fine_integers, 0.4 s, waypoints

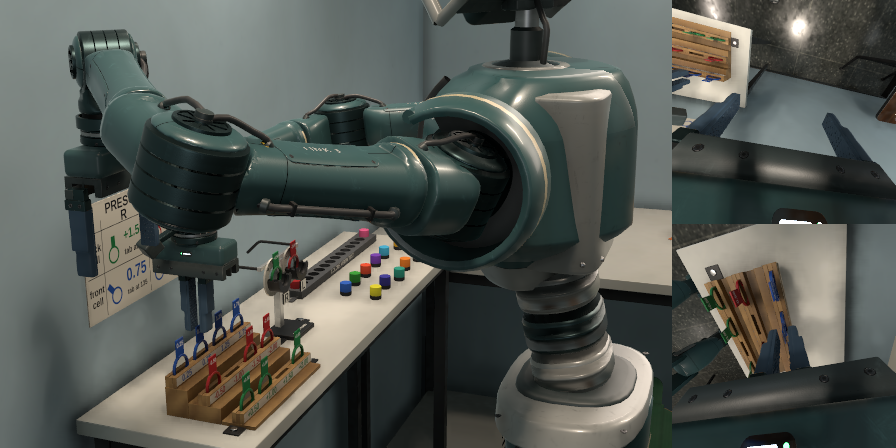R 470 42 108, 0 1 -100, 100 0 0, 13. L 411 296 294, 0 0 -100, 0 100 0, 110. Base. Camera -221 1181 614, 37 -89 -27, -92 -38 -2
47006,4236,10788,-22153,-22208,-116,1280,41121,29642,29373,5,-31392,0,11000,0,0,0

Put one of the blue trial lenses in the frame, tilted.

47005,4239,10783,-22157,-22201,-118,0,41127,29637,29370,3,-31391,-2,11000,1,0,0
